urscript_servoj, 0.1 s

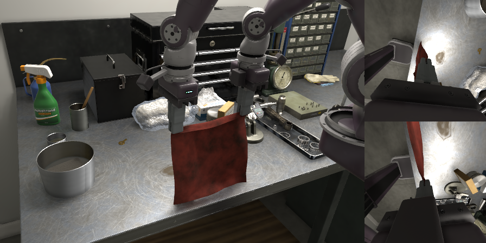R joints -54 50 3 76 0 50 -42, 354 220 1121, -1 0 -100, 100 10 -1, 2. L joints 41 24 19 108 0 30 -125, 335 428 1121, 0 0 -100, 100 9 0, 2. Torso joints 900. Camera -241 704 1483, 78 -40 -48, -43 -90 4
servoj([-0.9446, 0.8800, 0.0486, 1.3336, 0.0080, 0.8797, -0.7280]) # right
rq_move(249) # right
servoj([0.7109, 0.4106, 0.3244, 1.8833, -0.0047, 0.5180, -2.1876]) # left
rq_move(249) # left
set_torso([0.900])

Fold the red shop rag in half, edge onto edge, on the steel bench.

servoj([-0.9157, 0.9549, 0.0565, 1.2763, 0.0096, 0.8417, -0.7579]) # right
rq_move(247) # right
servoj([0.6819, 0.5020, 0.3402, 1.8138, -0.0034, 0.4740, -2.1601]) # left
rq_move(247) # left
